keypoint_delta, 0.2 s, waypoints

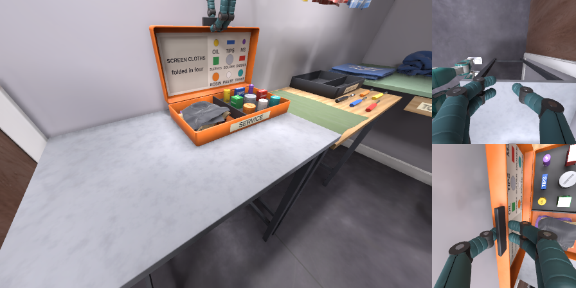R -5 -19 548, -28 86 42, 48 50 -72, 10, tips 0 -13 143, 12 14 146, -12 14 146. L -346 106 58, 0 100 0, -52 0 85, 26, tips 0 22 146, 12 -21 147, -12 -21 147. Base. Head -32 38. Camera 233, 0 62 79, 100 0 0

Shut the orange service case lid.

R505496493504505494494495509t500503499i500495498m500495498 L500501500502499495498499503t500500500i500500500m500500500 B500500500
